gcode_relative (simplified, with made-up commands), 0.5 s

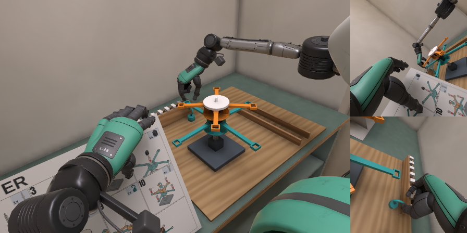R 689 -89 112, 0 -1 -100, 37 93 -1, 10, tips 15 28 124, 16 63 125, 6 43 73, -10 40 66, -21 39 59. L 406 250 266, 54 -39 -74, -34 70 -62, 96, tips 15 12 123, 21 -106 124, 4 -106 125, -13 -107 122, -28 -104 102. Base. Camera 75 360 565, 70 -43 -57, -57 -82 -9

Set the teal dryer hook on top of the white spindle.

T1 G91 G1 X0.4 Y0.0 Z-2.1 A0.0 B0.0 C0.0 S11.1
T1 M100 (thumb) -0.8 -4.7 1.6
T1 M100 (index) -0.8 6.1 1.5
T1 M100 (middle) 0.1 -0.3 1.0
T1 M100 (ring) 0.0 -0.2 1.2
T1 M100 (little) 0.3 0.0 2.0
